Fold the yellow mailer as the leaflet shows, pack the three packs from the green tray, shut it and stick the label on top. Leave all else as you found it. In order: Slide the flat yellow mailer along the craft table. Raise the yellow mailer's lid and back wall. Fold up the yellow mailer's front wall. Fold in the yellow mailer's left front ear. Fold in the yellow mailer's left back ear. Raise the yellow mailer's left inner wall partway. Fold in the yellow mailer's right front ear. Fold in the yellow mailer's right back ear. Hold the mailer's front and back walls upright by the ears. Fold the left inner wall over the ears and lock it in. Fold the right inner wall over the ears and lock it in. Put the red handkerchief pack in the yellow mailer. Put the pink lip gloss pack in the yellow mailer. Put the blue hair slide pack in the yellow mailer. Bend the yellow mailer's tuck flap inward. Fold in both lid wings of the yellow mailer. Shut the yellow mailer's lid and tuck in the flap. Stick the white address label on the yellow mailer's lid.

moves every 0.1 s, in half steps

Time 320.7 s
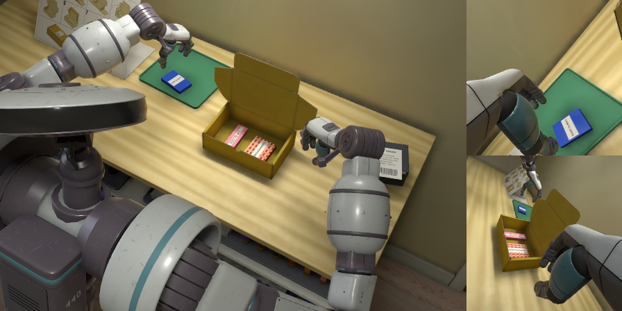C551 R568802492493599516464483592029t522533653i530583655m506583654e571802361 L465821605486598514430500429074t521489653i530394655m506395654e363774511

L502592500
L500586500
L500572498502500500500
L500560500
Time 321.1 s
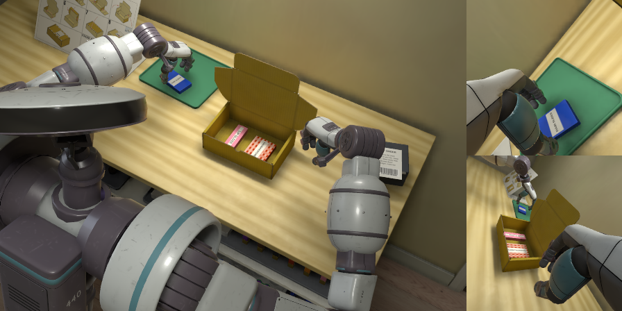C551 R568802492493599516464483592029t522533653i530583655m506583654e571802361 L465836605485598514430500429075t521489653i530394655m506394654e364779509

L500546500
L500534500
L500518500
hold
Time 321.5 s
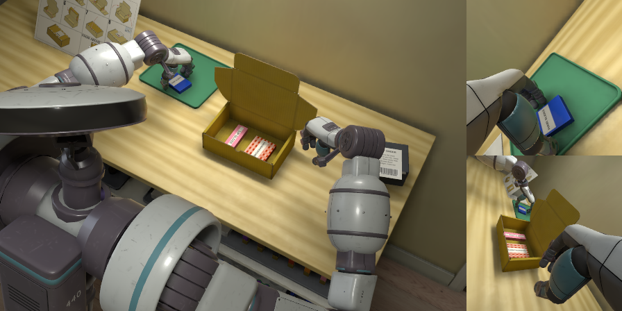C551 R568802492493599516464483592029t522533653i530583655m506583654e571802361 L465843605485598515430500429075t521489653i530394655m506394654e365782508

hold
Lt500497500i500501500m500502500
Lt500494500i500504500m500505500
hold
Lt500495500m500505500
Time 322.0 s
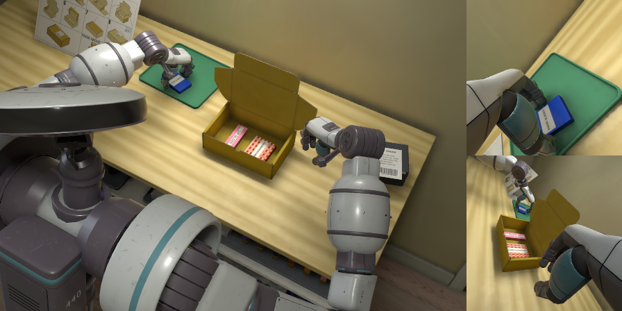C551 R568802492493599516464483592029t522533653i530583655m506583654e571802361 L465843605486598515430501429067t521485653i530395655m506398654e365782507

Lt500496500i500504500m500505500
Lt500496500i500504500m500505500
Lt500497500i500504500m500505500
Lt500497500i500504500m500505500
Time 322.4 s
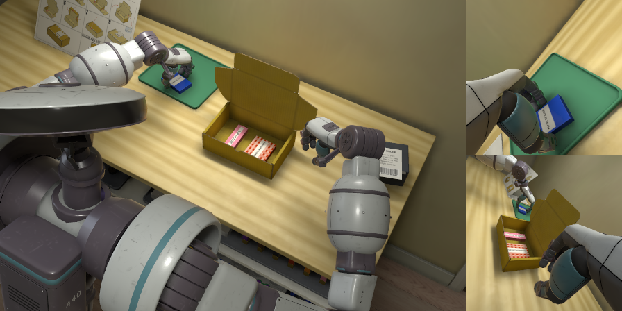C551 R568802492493599516464483592029t522533653i530583655m506583654e571802361 L465843605486598515430501429060t521481653i530397655m506404655e365782507

Lt500502500i500504500m500499500
Li500504500m500499500
Lt500501500i500505500
hold
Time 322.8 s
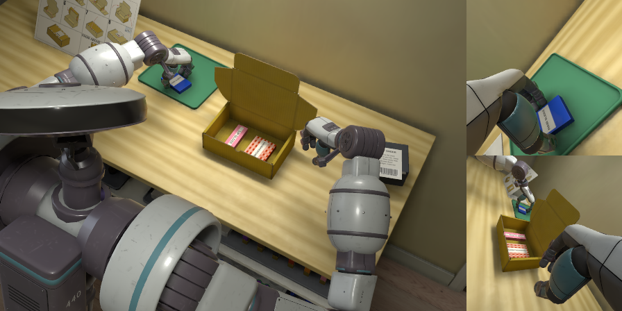C551 R568802492493599516464483592029t522533653i530583655m506583654e571802361 L465843605486598515430501429060t521483653i530400655m506404655e365782507

Li500505500
Li500505500
Li500505500
Li500506500
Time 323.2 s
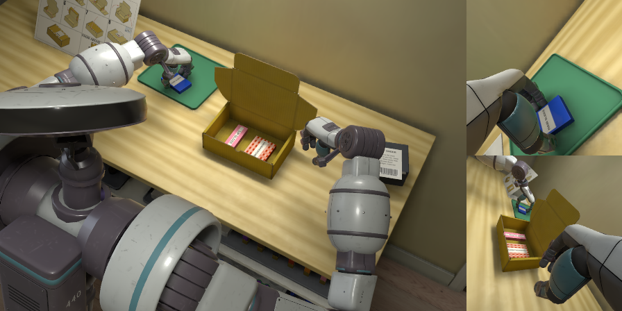C551 R568802492493599516464483592029t522533653i530583655m506583654e571802361 L465843605486598515430501429059t521483653i530403655m506404655e365782507

Li500506500
Li500507499
Li500503499
Lt500495499i500504499m500502499
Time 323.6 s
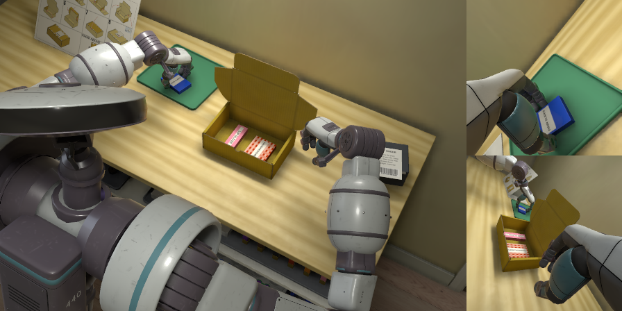C551 R568802492493599516464483592029t522533653i530583655m506583654e571802361 L465843605486598515430501429058t521483653i529406655m506404655e365782507

Lt501490499i500505499m500503499
Lt501488499i500508499m500504499
hold
Li500509499m500503500
hold
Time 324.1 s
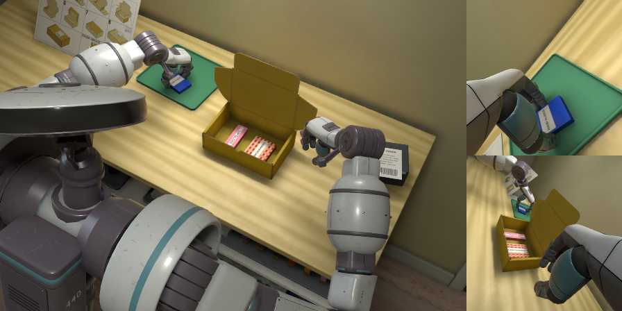C551 R568802492493599516464483592029t522533653i530583655m506583654e571802361 L465843605485598515430501429054t521481653i530407654m506406654e365782507

Li500508499
hold
L500496500
L500468500
L501436496500502500500
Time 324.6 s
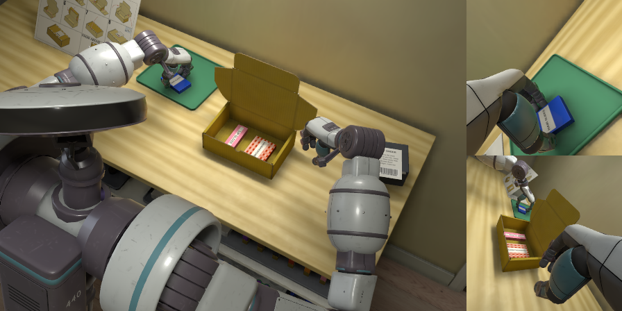C551 R568803492493599516464483592029t522533653i530583655m506583654e571802361 L465841605485598515430500429054t521481653i530407655m506406654e365781508

L503412480500506500500
L501412458498510500500
L501418433498518500500e449468502
L503428417500526502500e442468497
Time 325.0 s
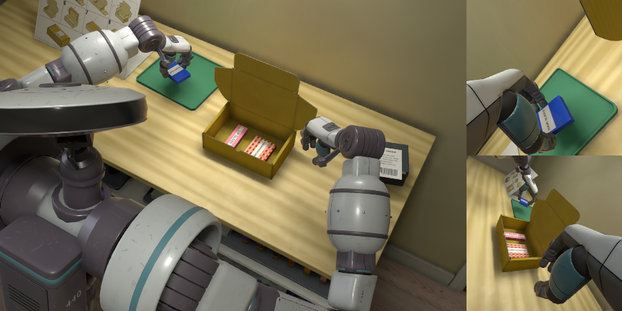C551 R568802492493599516464483592029t522533653i530583655m506583654e571802361 L466826599486598516426501432054t521481653i530407655m506406654e358776509

L504448415500534502500
L504464424498538500500
L509484435498540500500
L517496442498540500500
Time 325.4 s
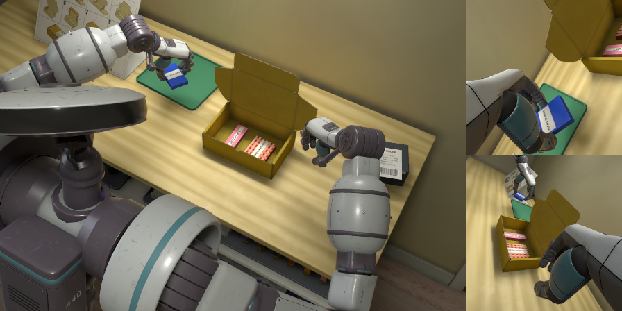C551 R568802492493599516464483592029t522533653i530583655m506583654e571802361 L466815582490598520411500455054t521481653i530407655m506406654e348771507

L538504441498542500500
L559504437498540500500
L580504432498538500500
L592504432498536500500
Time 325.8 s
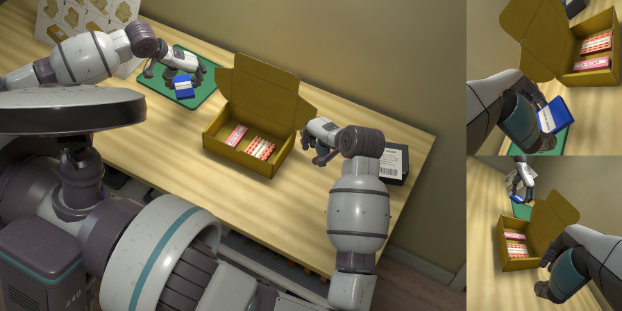C551 R568802492493599516464483592029t522533653i530583655m506583654e571802361 L477816569496598521402500481054t521481653i530407655m506406654e351772508

L596504432498536500500e562512518
L594504434498536500500
L594502434498534500500
L594504434498534500500
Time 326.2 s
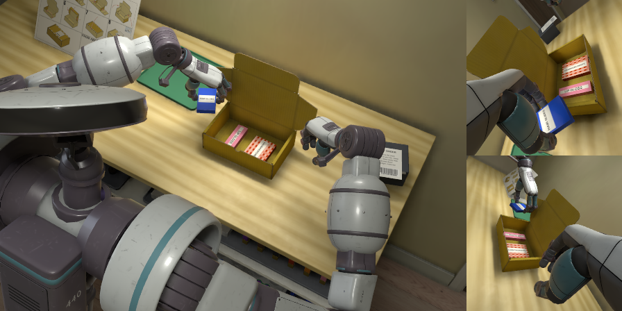C551 R568802492493599516464483592029t522533653i530583655m506583654e571802361 L496817555501598521400500506054t521481653i530407655m506406654e364775511

L594502434500534500500
L594504434500534500500
L596502434500534500500
L594504434498534500500
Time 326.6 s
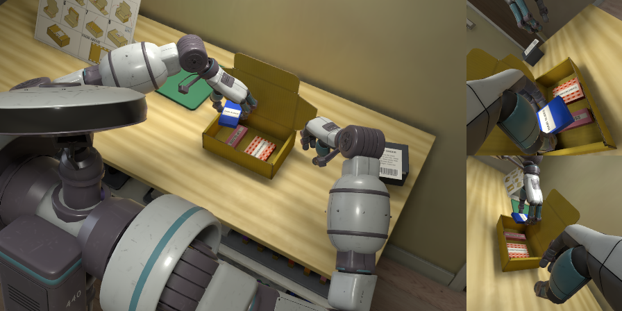C551 R568802492493599515464483592029t522533653i530583655m506583654e571802361 L516817541506598520405499530054t521481653i530407655m506406654e381778513

L591508436498534500500
L585520441498530498500e579506501
L557548461500520498500e552516492
L527572482500510498500
